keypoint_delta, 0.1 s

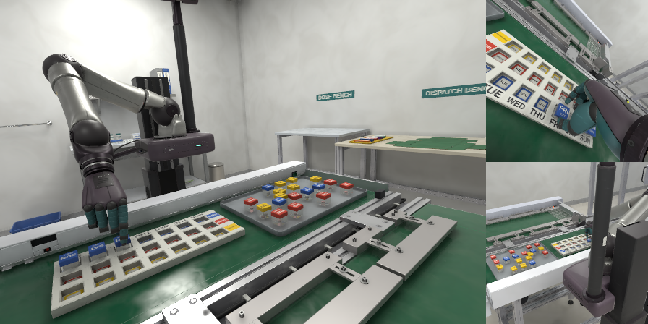R -280 238 478, 0 100 0, 57 0 -82, 21, tips 15 22 124, 15 72 125, 6 43 72, -10 41 64, -22 40 57. Base. Camera 286, -2 21 98, 100 8 0

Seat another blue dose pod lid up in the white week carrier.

R513481512503500496498500503t500500500i500500500m500500501r500500501l500500501 B500500500
